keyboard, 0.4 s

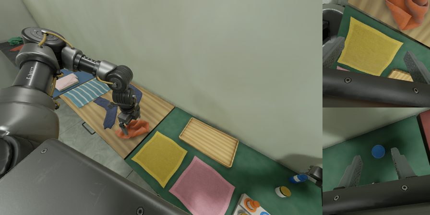R 747 688 151, 32 90 31, 71 0 -71, 54. L -155 555 376, 0 100 0, 42 0 91, 110. Base. Head 25 48. Camera 815, 0 75 67, 100 0 0

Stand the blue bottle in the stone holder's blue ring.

R> d6 w7 i1 l1
